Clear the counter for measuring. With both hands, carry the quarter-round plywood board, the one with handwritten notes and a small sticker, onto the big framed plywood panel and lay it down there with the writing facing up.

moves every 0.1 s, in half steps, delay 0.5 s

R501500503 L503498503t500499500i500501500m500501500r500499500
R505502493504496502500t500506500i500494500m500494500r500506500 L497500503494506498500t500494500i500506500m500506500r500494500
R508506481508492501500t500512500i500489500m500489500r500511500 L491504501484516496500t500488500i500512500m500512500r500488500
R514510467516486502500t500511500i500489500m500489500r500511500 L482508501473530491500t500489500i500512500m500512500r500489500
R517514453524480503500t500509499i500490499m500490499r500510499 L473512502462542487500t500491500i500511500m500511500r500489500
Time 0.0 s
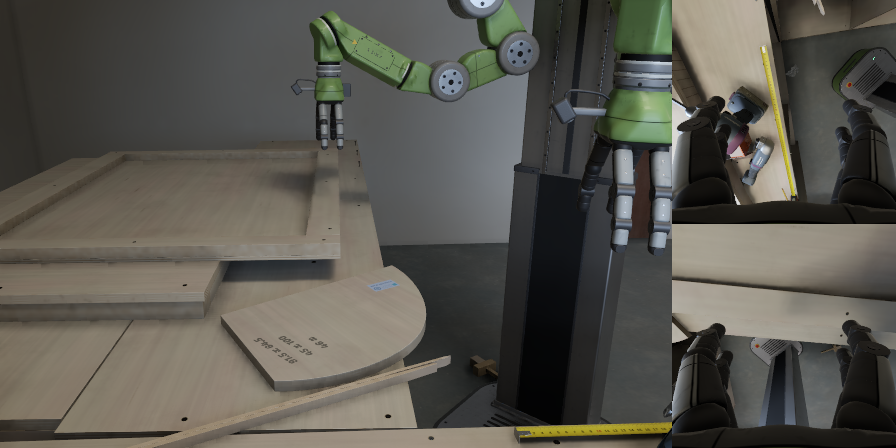C518 R493560603498600498489502599126t518426647i518574647m482574647r482426647e565527610 L578552408495600500516501599126t518574647i518426647m482426647r482574647e616510474

R523514443529474508500t500506500i500489500m500489500r500511500 L465512505453550483500t500494500i500511500m500511500r500489500
R526514435532470511500t500505500i500489500m500489500r500511500 L463508511448554479500t500495500i500511500m500511500r500489500
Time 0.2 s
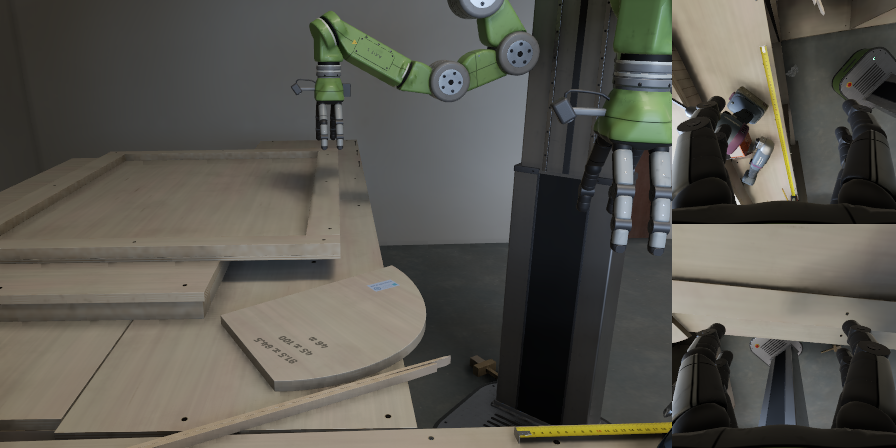C518 R493561602498600499488501599126t518428647i518572647m482572647r482428647e565527610 L578552408496600499517502599126t518572647i518428647m482428647r482572647e616510475

R529514434533468515500t500505500i500488500m500488500r500512500 L464506520447556476500t500495500i500511500m500511500r500489500
R531514433531468519500t500507500i500489500m500489500r500511500 L466508525447556472500t500493500i500511500m500511500r500489500
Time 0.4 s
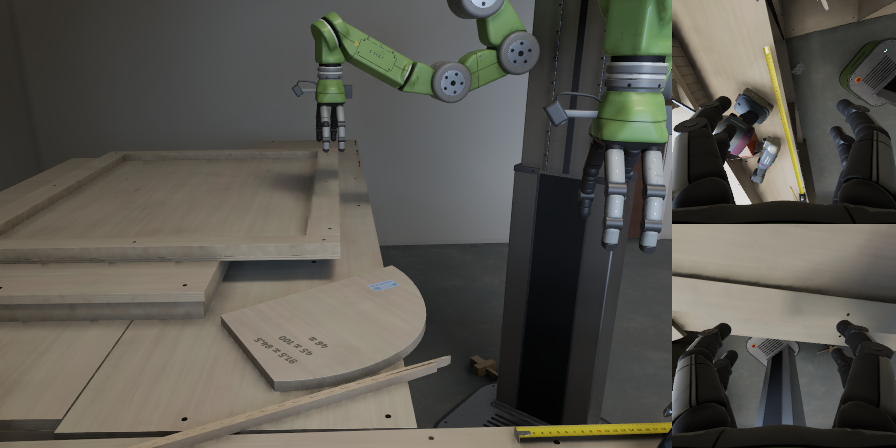C518 R494562599498600504483495598110t518437647i518563647m482563647r482437647e566527609 L576553408498599490527510596109t518563647i518437647m482437647r482563647e614515477

R533514434530466521500t500508500i500489500m500489500r500511500 L469512528446554469500t500492500i500511500m500511500r500489500
R534514432529466525500t500508500i500488500m500488500r500512500 L470514531446552467500t500491500i500512500m500512500r500488500
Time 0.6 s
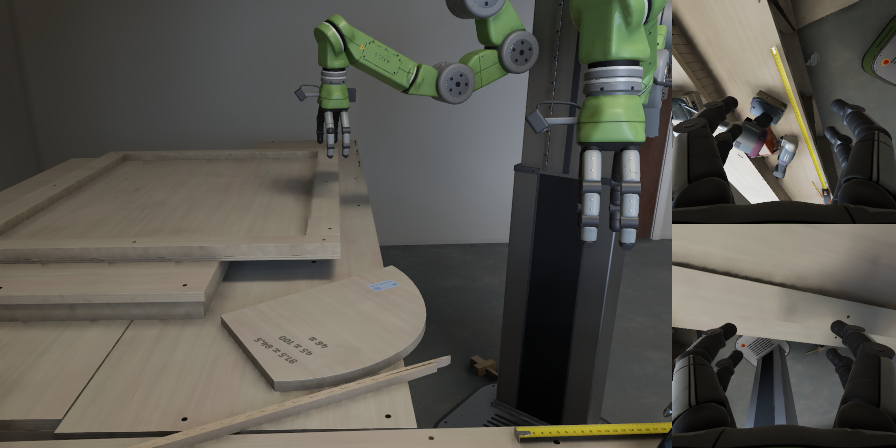C518 R496563593494599515474484595100t518442647i518557647m482557647r482443647e568528607 L572554407500596474545523586099t518558647i518443647m482443647r482557647e612522484

R534514432526466526500t500509500i500488500m500488500r500512500 L470518531446550467500t500491500i500512500m500512500r500488500
R537514431524464527500t500509500i500495500m500495500r500505500 L472522532445550465500t500491500i500505500m500505500r500495500
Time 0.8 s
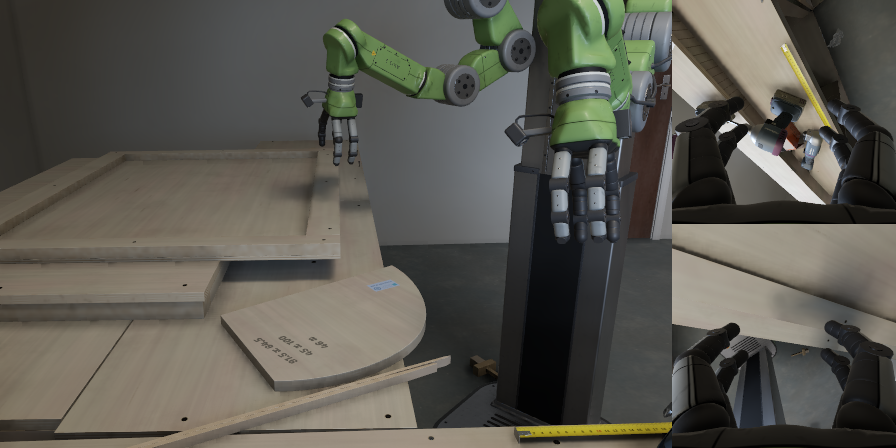C518 R498565586487596526465471589090t518445647i518550647m482550647r482450647e571530606 L568555408501590456563534570089t518555647i518450647m482450647r482550647e612530492

R537516431520462530500t500509500i500495500m500495500r500505500e518514503 L474526533445550465500t500492500i500505500m500505500r500495500
R539518431518460531500t500511500i500496500m500496500e517518507 L473528534445550465500t500489500e533536541
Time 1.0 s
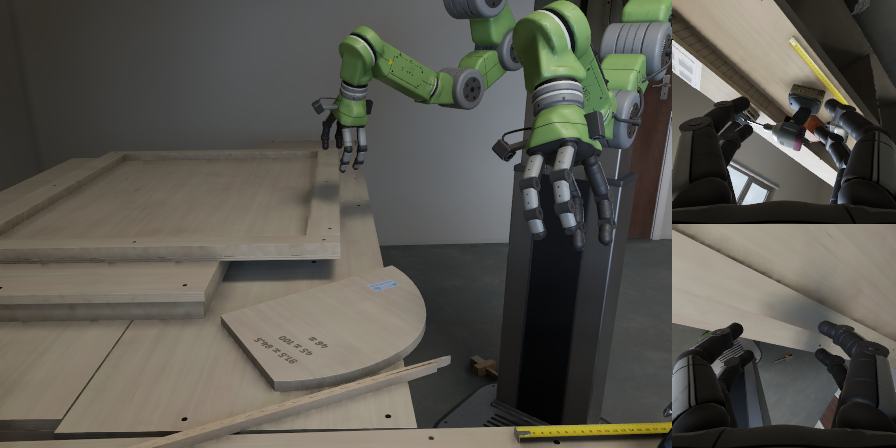C518 R501566579476591535457458580078t518450647i518543647m482543647r482457647e573532605 L565556411499579439579538548077t518550647i518457647m482457647r482543647e613539501

R542520433515460532500t500504500i500492499m500492499r500508499 L475530535447550466500t500496499i500508498m500508498r500492498e563540562
R544518434512458533500t500514497i500477494m500477494r500523494 L479530537446554467500t500486497i500523494m500523494r500477494
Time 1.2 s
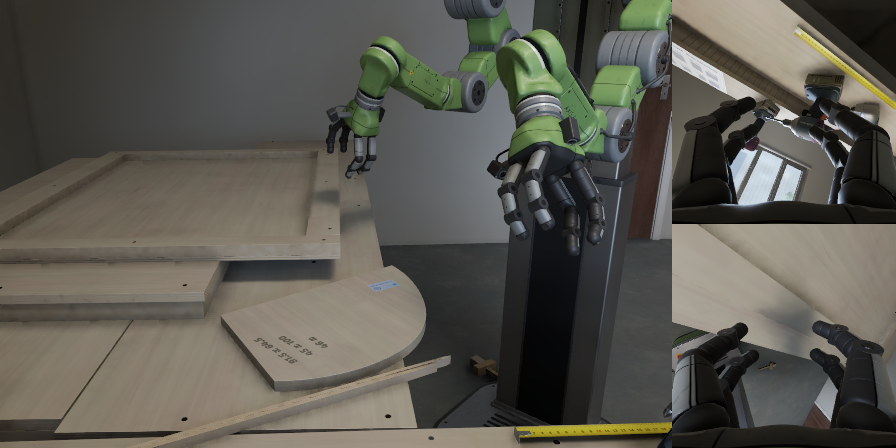C518 R505568570460582541452443566062t518456647i518535647m482535647r482465647e575534605 L561557414494563422592533519061t518543647i518466647m482466647r482535647e616546509

R543520436511456532500t500503500i500501500m500501500r500501500 L482534538446552467500t500499500i500501500m500501500r500499500
R543518437509454532500i500507501m500507501r500494501 L482532538448552468500t500499501i500493502m500493502r500506502
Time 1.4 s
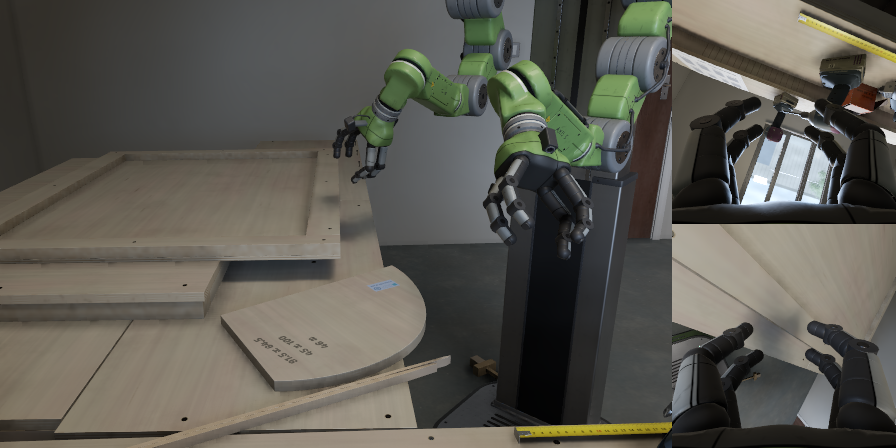C518 R507569564449575541450435557057t518461647i518534647m482534647r482466647e577536605 L558559417488551415597525501056t518539647i518467647m482467647r482534647e621552517

R542520439507452531500 L482534538449550466500t500503501
R542522439506452528500 L483532541449550466500
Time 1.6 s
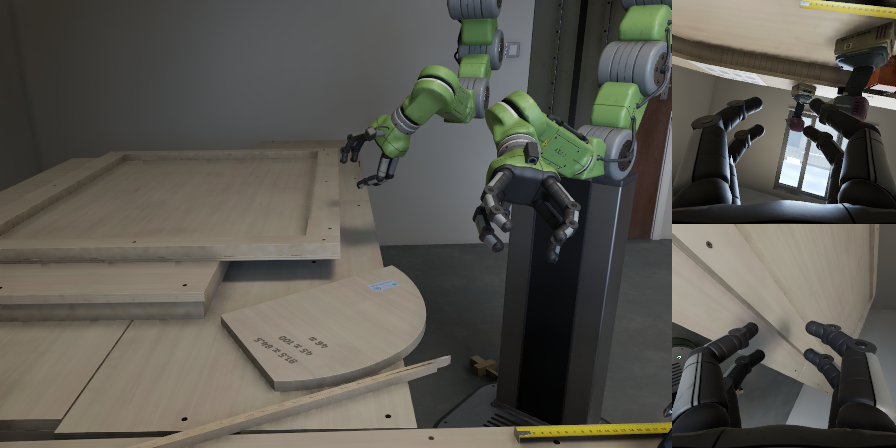C518 R512571555431563535451424542046t518467647i518528646m482528646r482472646e579538606 L554562421474533409597507475045t518533646i518472646m482472646r482528646e627556524

R541522441504452527500 L485532542449550466500r500502500
R540518443503452525500 L485530543449552466500
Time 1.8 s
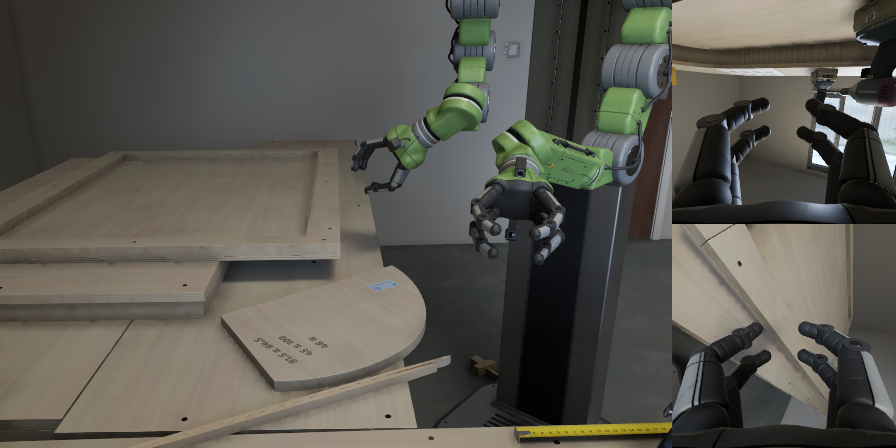C518 R516573548419553526455416531035t518472646i518523645m482523645r482478645e580541607 L552565425460519410590489458035t518529646i518478645m482478645r482522645e634559529

R538518444501452524500 L482528544447552466500
R538516444500452522500 L482526544445552465500
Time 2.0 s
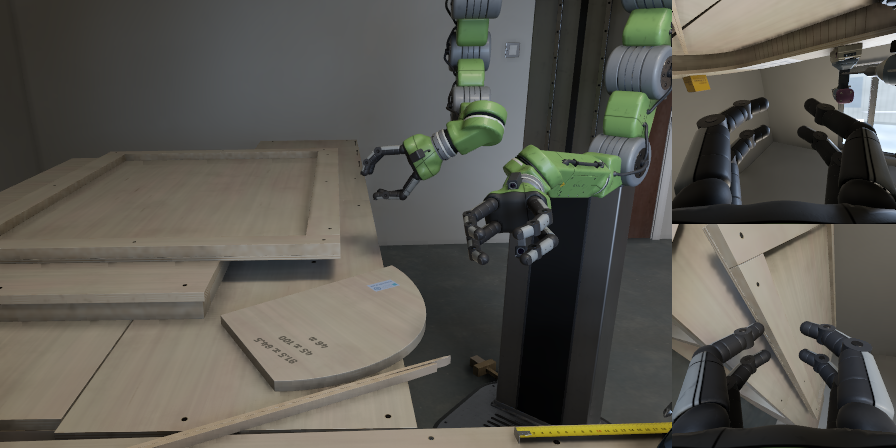C518 R521575540410543512460411521044t518470647i518530646m482530646r482471646e581543609 L549568429446509416579469446044t518530647i518470647m482470647r482529647e640561532

R538516444501452520500 L483524543442552468500
R538516444503454520500 L485526543442552468500
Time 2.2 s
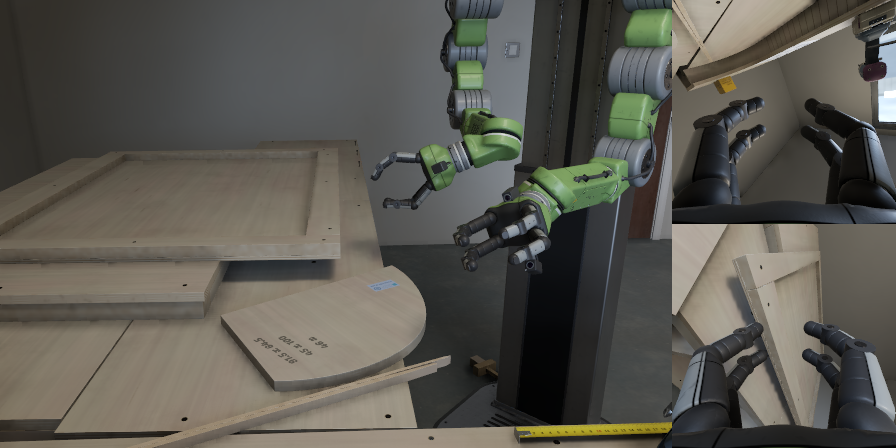C518 R525577533406534497466407513045t518470647i518531646m482531646r482470646e581545611 L547570434432501426564450441045t518530646i518470647m482470647r482530647e643561534

R536516448503456519500 L487526542441550470500
R537516452503460514500 L493526538444550473500
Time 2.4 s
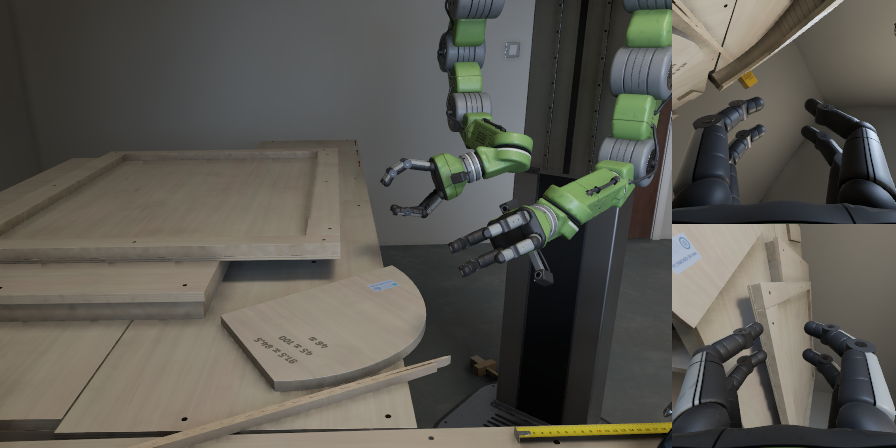C518 R529578527405525481473404508045t518470647i518531646m482531646r482470646e580547613 L544573440420498440545432442045t518530646i518469647m482469647r482530647e644562535

R534516460502464512500 L499524534451546476500
R529514466503470510500 L506522528458540481500
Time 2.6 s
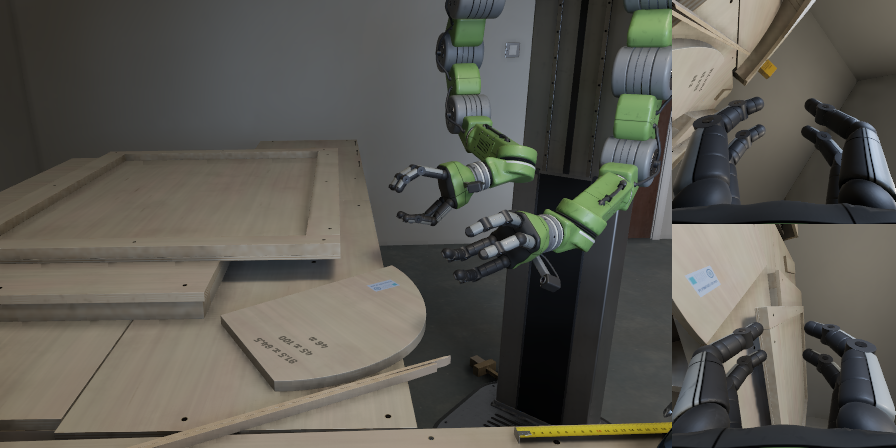C518 R533580520408519465479402503045t518470647i518531646m482531646r482470646e580548615 L542576445410496457526416452045t518530646i518469647m482469647r482530647e644561533

R522512479504478506500 L507518520467530486500
R514508486503484503500 L507512514478522491500
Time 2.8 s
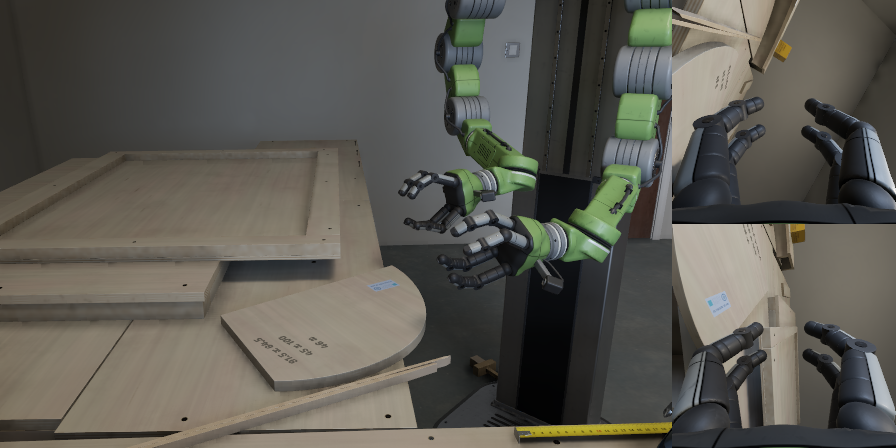C518 R537581514414513451485401499045t518470647i518531646m482531646r482470646e580549616 L541579450403499475509406469045t518530646i518469647m482469647r482530647e643561530

R509506493501490503500 L506506507488514493500
L503500503
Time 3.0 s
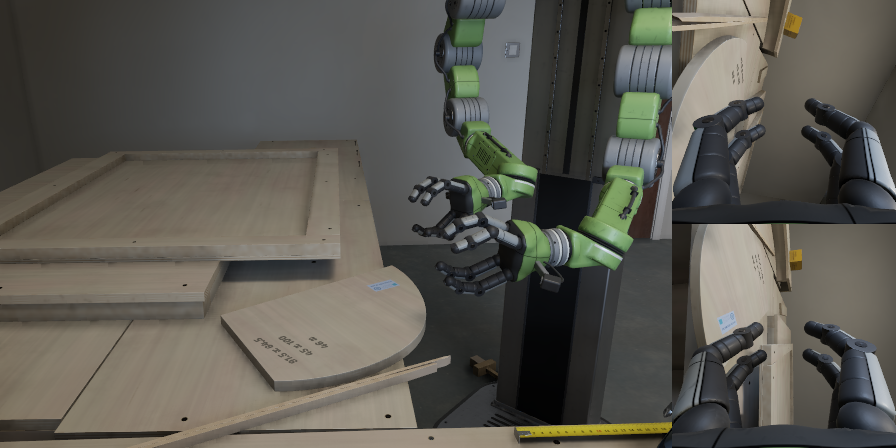C518 R540582510418511443489401497045t518470647i518531646m482531646r482470646e580550617 L540581454401503487500402481045t518530646i518469647m482469647r482530647e641560526

hold
hold
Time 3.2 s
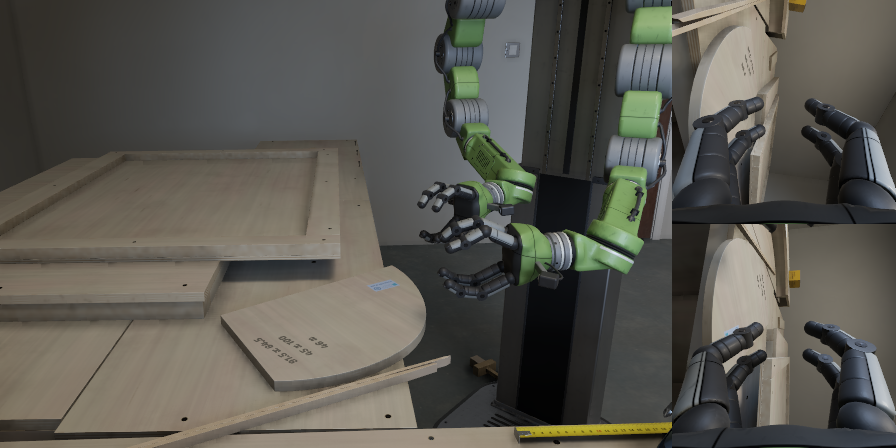C518 R544584506424510436492400494045t518470647i518531646m482531646r482470646e580551618 L541584457400507500493400496045t518530646i518469647m482469647r482530647e640559522

hold
hold
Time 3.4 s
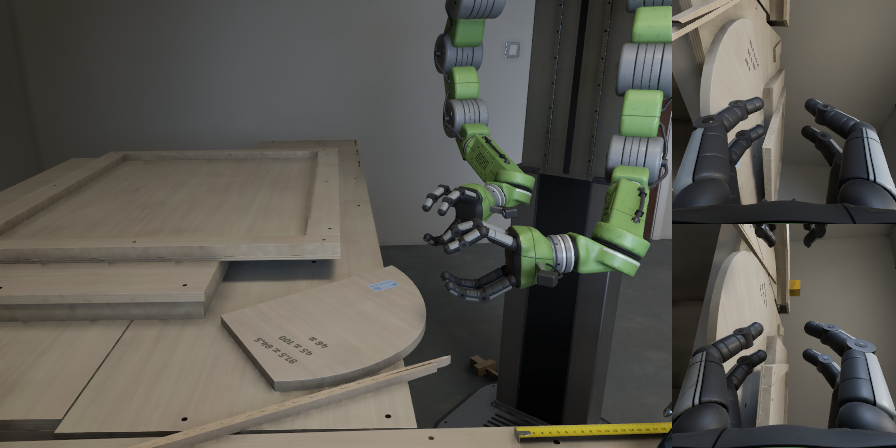C518 R544585505426509433493400494045t518470647i518531646m482531646r482470646e580551618 L542584457401509504491400500045t518530646i518469647m482469647r482530647e640558521

hold
R500496504 L501498503
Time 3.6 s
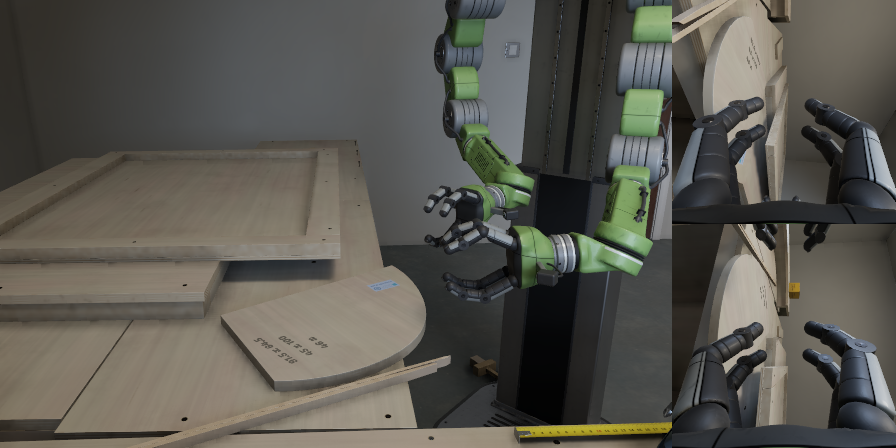C518 R544585505426509433493400494045t518470647i518531646m482531646r482470646e580551618 L542584457401510504490400500045t518530646i518469647m482469647r482530647e640558521

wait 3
R499502502
R499508502e501508498 L501506503e500508500
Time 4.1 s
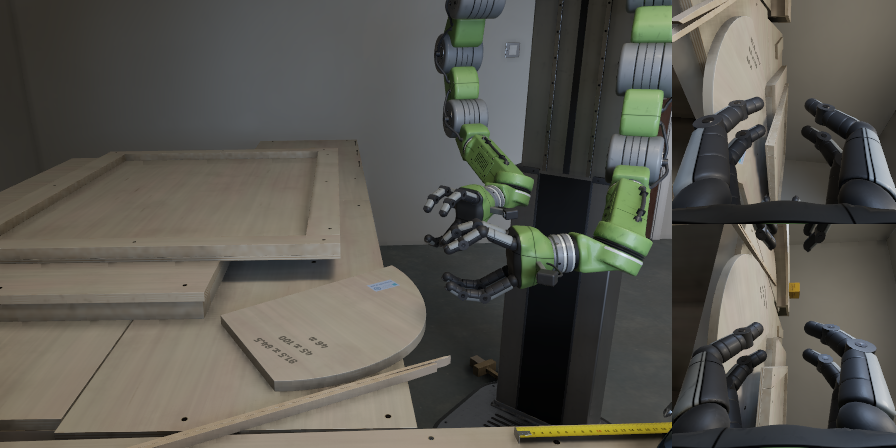C518 R544585505426509433493400494045t518470647i518531646m482531646r482470646e580551618 L542584457401510504490400500045t518530646i518469647m482469647r482530647e640558521

R501520503e500520500 L501520503e500522500
R501534503e500536500 L501534503e500536500
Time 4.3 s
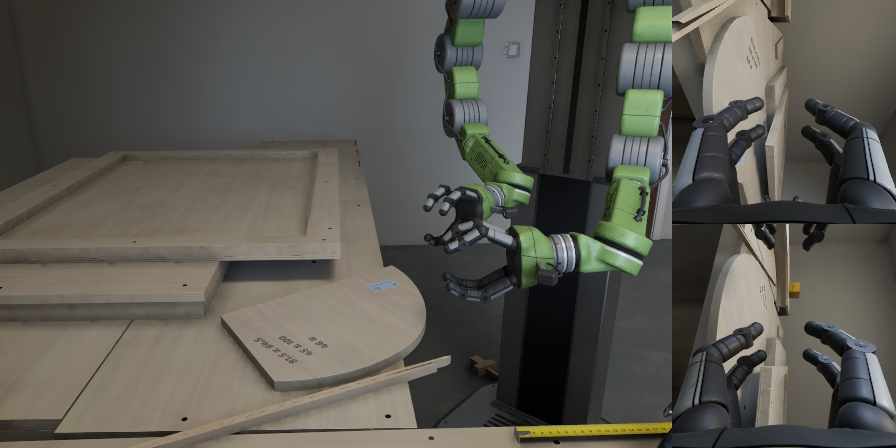C518 R544584506426509433493400494045t518470647i518531646m482531646r482470646e580551618 L542584457401510504490400500045t518530646i518469647m482469647r482530647e640558521

R501548503e501544498 L500546500e499542497
R500554500e502548496 L500552500e497544497
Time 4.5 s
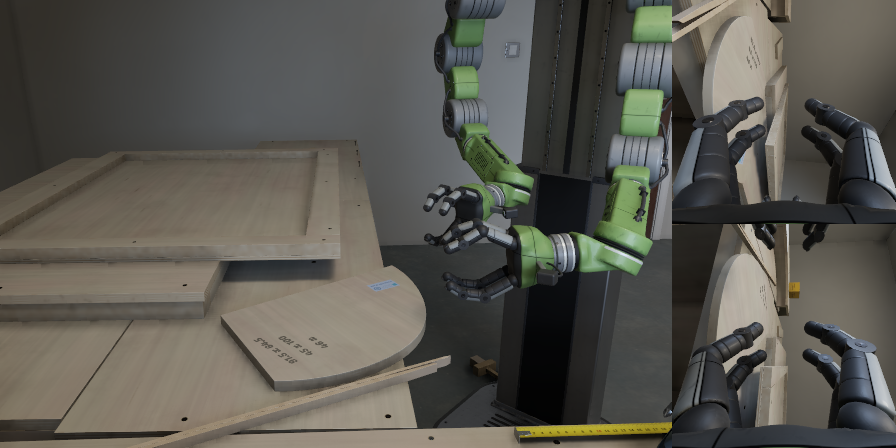C518 R544584506426509433493400494045t518470647i518531646m482531646r482470646e580551618 L542584457401510504490400500045t518530646i518469647m482469647r482530647e640558521

R500550500e501548498 L501550503e499544497
R502544501e500544500 L501544503e500542500
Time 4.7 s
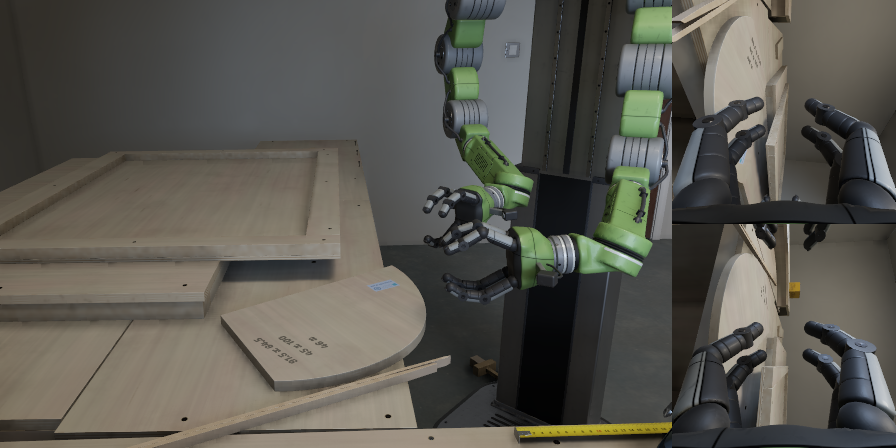C518 R544587506426509433493400494045t518470647i518531646m482531646r482470646e580553618 L542587458401510504490400500045t518530646i518469647m482469647r482530647e640560521

R501538503e500540500 L501540503e500542500
R501542503e500542500 L501542503e498542499
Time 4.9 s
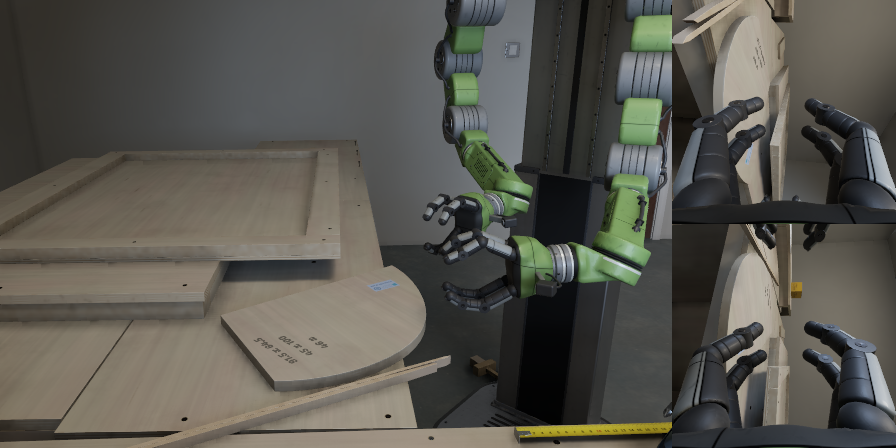C518 R544593506426509433493400494045t518470647i518531646m482531646r482470646e580557618 L542593457401510504490400500045t518530646i518469647m482469647r482530647e640565520

R501540503e500542500 L501540503e500542500
R502540501e500542500 L499540502e498542499
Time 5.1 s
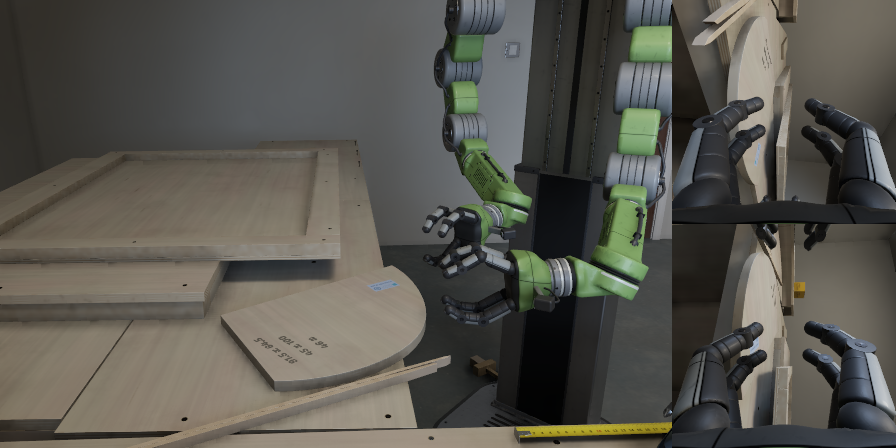C518 R544598505426509433493400494045t518470647i518531646m482531646r482470646e580562618 L542597457401510504490400500045t518530646i518469647m482469647r482530647e640569520

R499540502e500542500 L499540502e500542500
R499540502e500542500 L501540503e500542500
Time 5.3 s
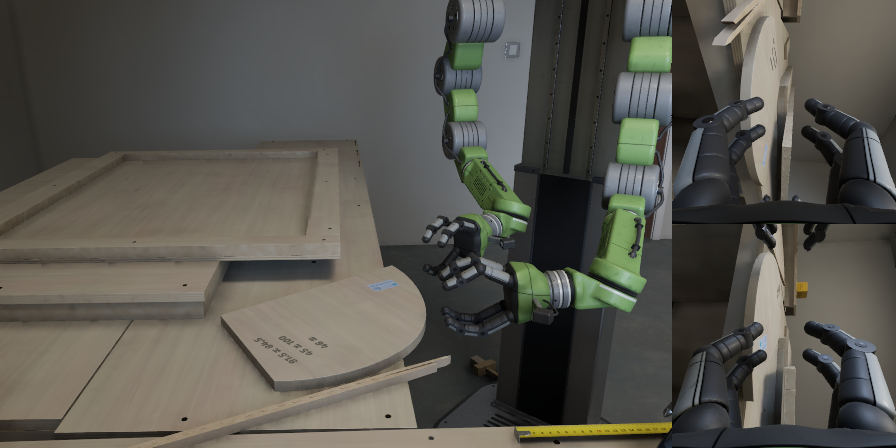C518 R544602505426509433493400494045t518470647i518531646m482531646r482470646e580567618 L542602457401510504490400500045t518530646i518469647m482469647r482530647e640574520

R501532503e499540502 L502530501e501542503
R501518503e498530504 L502518501e501534503
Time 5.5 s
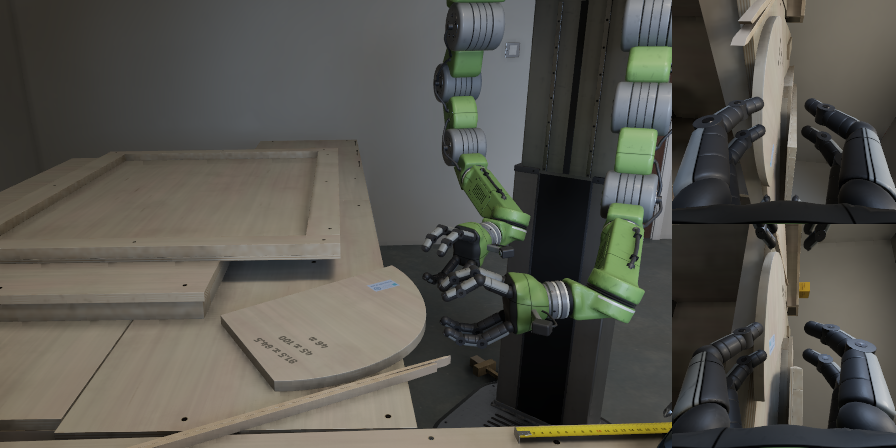C518 R544606506426509433493400494045t518470647i518531646m482531646r482470646e580571618 L542606458401510504490400500045t518530646i518469647m482469647r482530647e640578520

hold
hold
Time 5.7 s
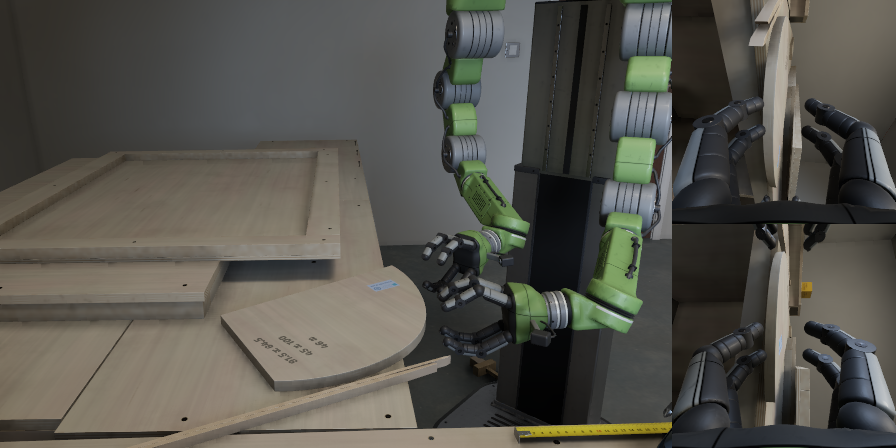C518 R544611506426509433493400494045t518470647i518531646m482531646r482470646e580576618 L542611458401510504490400500045t518530646i518469647m482469647r482530647e640583520

hold
R502502501
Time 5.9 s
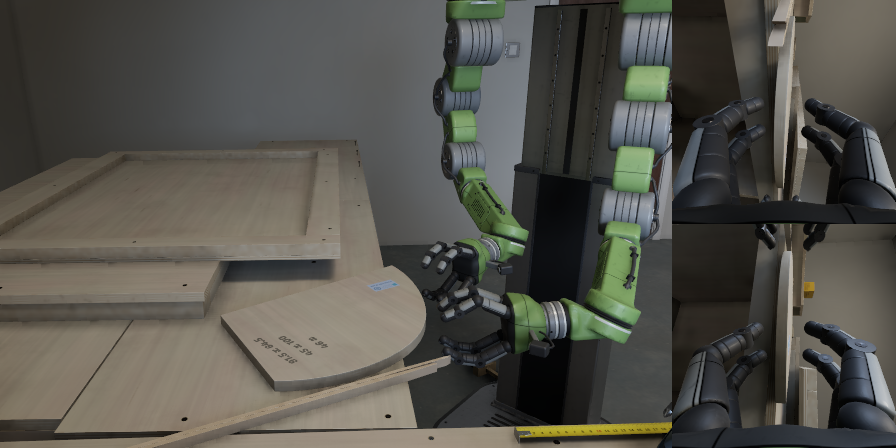C518 R544615506426509433493400494045t518470647i518531646m482531646r482470646e580580618 L542615457401510504490400500045t518530646i518469647m482469647r482530647e640587520

hold
R490500498t500505500i500496500m500496500r500505500 L488500502t500495500i500505500m500506500r500495500
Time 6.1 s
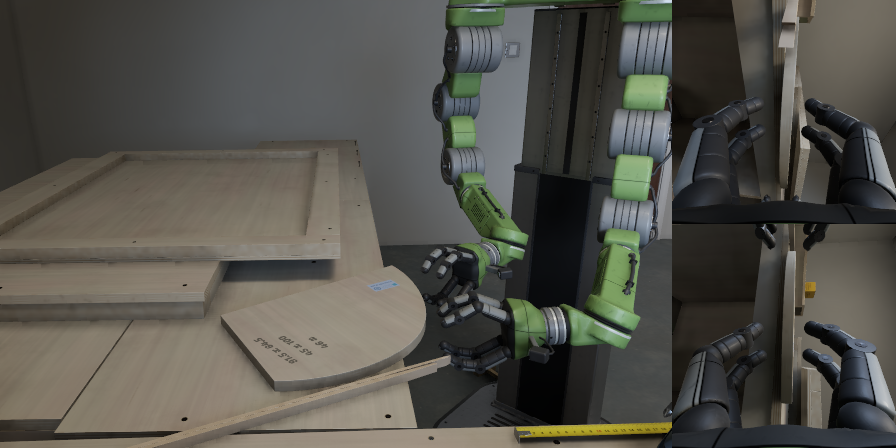C518 R544615506426509433493400494045t518470647i518531646m482531646r482470646e580582618 L542615457401510504490400500045t518530646i518469647m482469647r482530647e640590521

R468500494 L469500502
R451500487t500505500i500496500m500495500 L451498504t500495500i500506500m500506500r500495500
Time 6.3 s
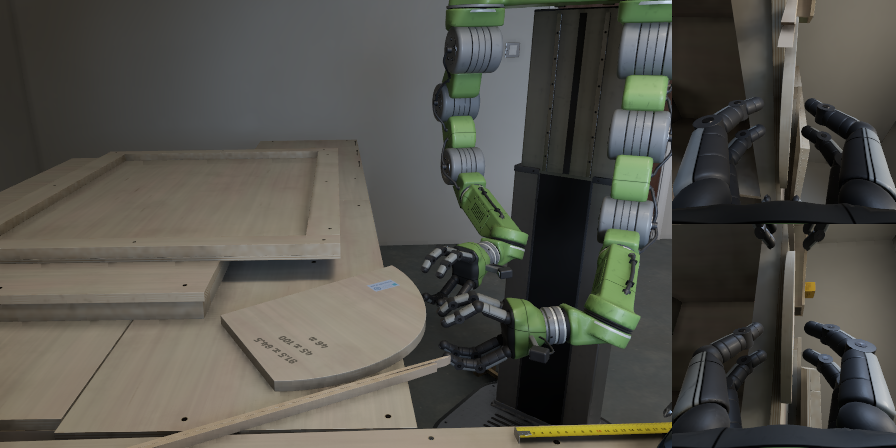C518 R544615506426509433493400494045t518470647i518531646m482531646r482470646e580582618 L542615457401510504490400500045t518530646i518469647m482469647r482530647e640589521

R446500485t500505500i500496500m500496500r500504500 L445498503t500495500i500506500m500506500r500495500
R450498484t500505500i500496500m500496500r500504500 L450500501497500501500t500495500i500506500m500506500r500495500
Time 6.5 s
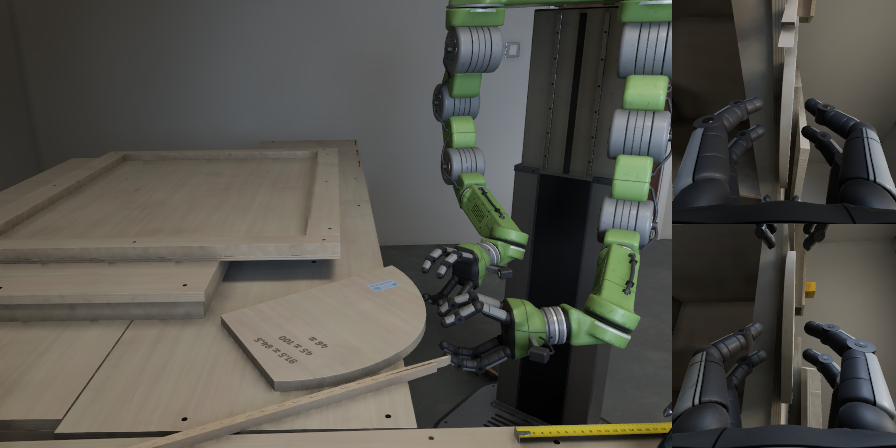C518 R544616505426509433493400494045t518470647i518531646m482531646r482470646e580582618 L542615457401510504490400500045t518530646i518470647m482470647r482530647e640589521

R463500489t500505500i500496500m500496500r500504500 L461498501t500495500i500506500m500506500r500495500
R476498495t500505500i500496500m500496500r500504500 L475498503t500495500i500506500m500506500r500495500
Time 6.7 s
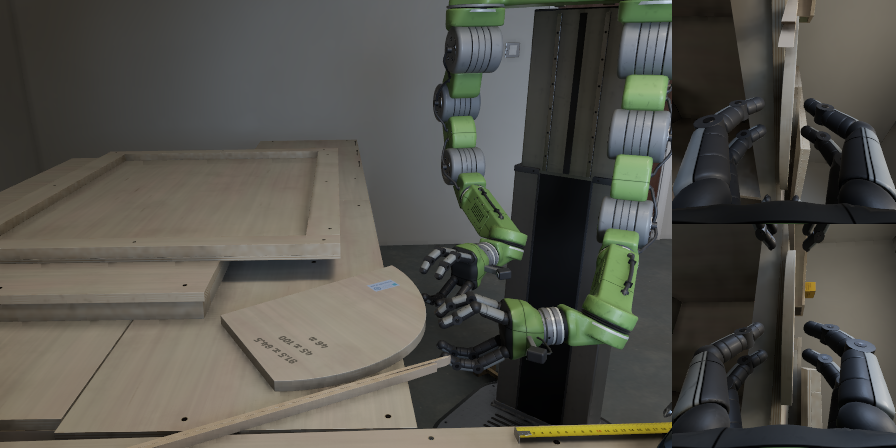C518 R540616504426509433493400494038t518474647i518528646m482527646r482474646e580582618 L538616458401510504490400500036t518526646i518473647m482474647r482526647e638589520

Rt500505500i500496500m500496500r500504500 L490498503t500495500i500506500m500506500r500495500
Rt500505500i500496500m500496500r500504500 Lt500495500i500506500m500506500r500495500
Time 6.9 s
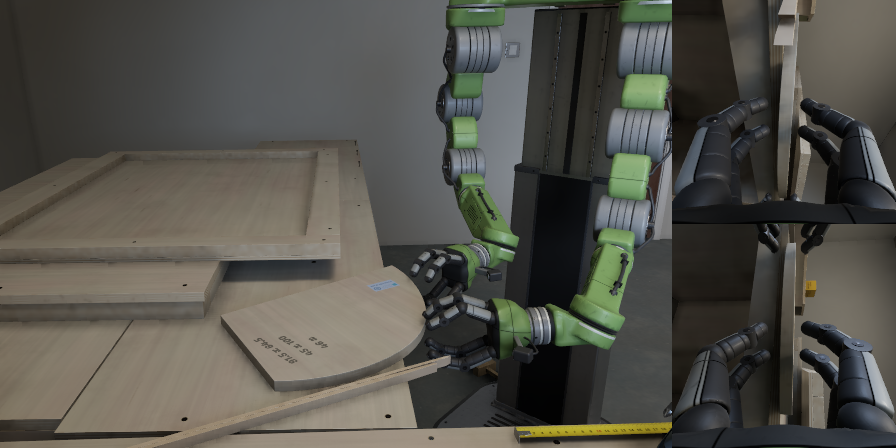C518 R534616502426509434493400494033t518477647i518525646m482525646r482476646e581582616 L531615458401509504491400500030t518523646i518477647m482477647r482524647e636588518

Rt500505500i500496500m500496500r500504500 Lt500495500i500506500m500506500r500495500
Rt500505500i500496500m500496500r500504500 Lt500501500i500501500m500501500r500495500
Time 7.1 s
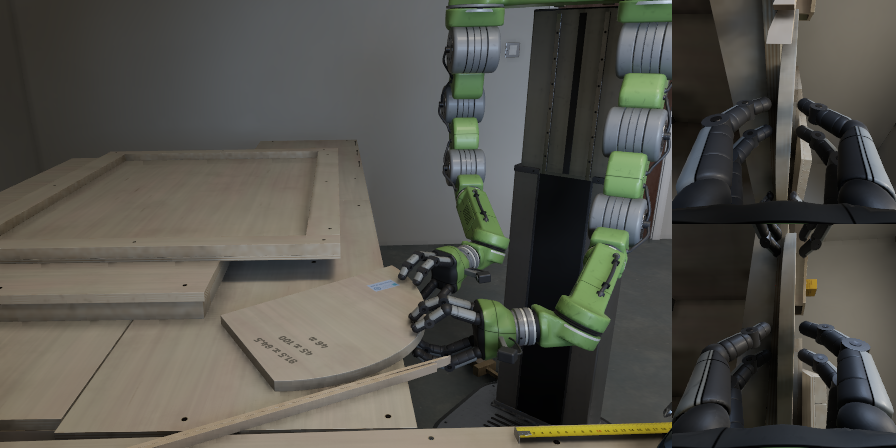C518 R530616501426509434493400494027t518480647i518523646m482523646r482478646e581582615 L527615458400509504491400501024t518520646i518480647m482481647r482521647e633586516

Rt500505500i500496500m500496500r500504500 Lt500490496i500515493m500515493r500486494
Rt500500499i500501500m500501500r500504500 Lt500479489i500530483m500530483r500471484
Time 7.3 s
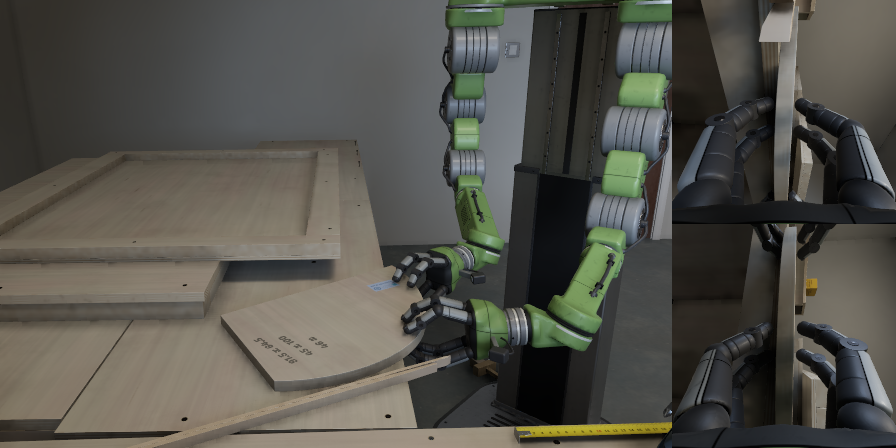C518 R529616501426509433493400494023t518483647i518521646m482521646r482480646e581582615 L527616458400509504491400501019t518518646i518483647m482483647r482518647e632586515

Ri500501500m500501500r500504500 Lt500470483i500541472m500541472r500459473
Rt500500499r500504500 Li500540474r500461474
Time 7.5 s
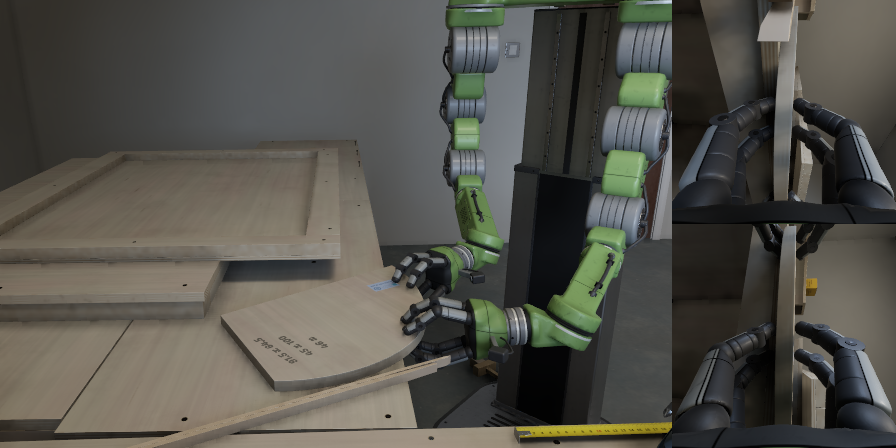C518 R530616501426509433493400494017t518486647i518519646m482519646r482483646e581582615 L527615458400509504491400501015t518516647i518485648m482485648r482517647e632586515

Rt500505498i500493498m500493498r500505498 Lr500461475
Rt500516493i500477490m500477490r500521489 Lt500473485
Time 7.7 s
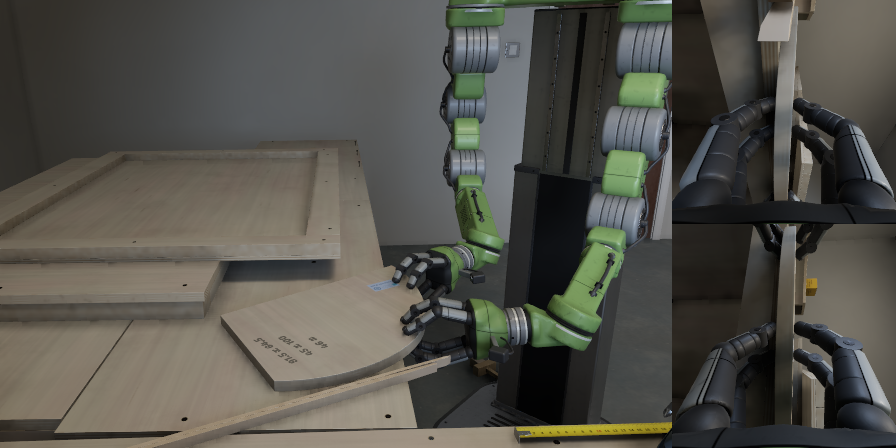C518 R530616501426509433493400494015t518487647i518518647m482518647r482485646e581582615 L527615458400509504491400501013t518515646i518486647m482487647r482515647e632586515

Rt500526486i500464480m500463480r500534478
Rt500528483i500461476m500460476r500538474
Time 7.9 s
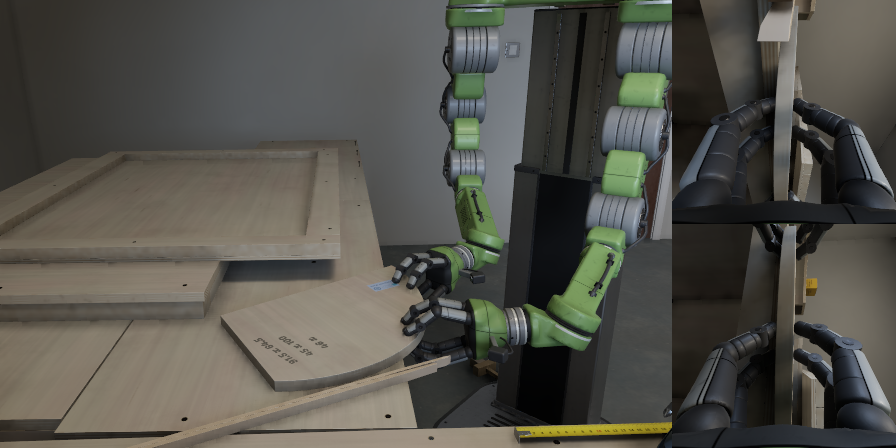C518 R530616501426509433493400494017t518486646i518519647m482519647r482487647e581582615 L527615458400509504491400501011t518514645i518487646m482487646r482514646e632586515

R502500501 L502500501
Ri500462477m500462477
hold
